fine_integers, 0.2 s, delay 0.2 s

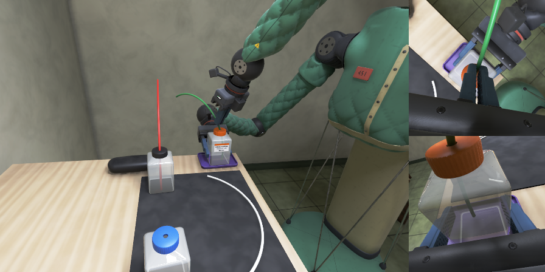R 679 -101 37, 15 93 -34, 99 -16 0, 70. L 680 -113 154, 15 -38 -91, -93 -36 0, 5. Camera 982 494 420, -34 -83 -43, -93 36 5
67880,-10138,3712,-15958,-13579,-11209,6952,67988,-11336,15437,23634,-16152,5024,477

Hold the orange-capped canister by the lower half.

67875,-10154,3702,-15955,-13562,-11203,5948,67925,-11208,15197,23655,-16153,4991,0
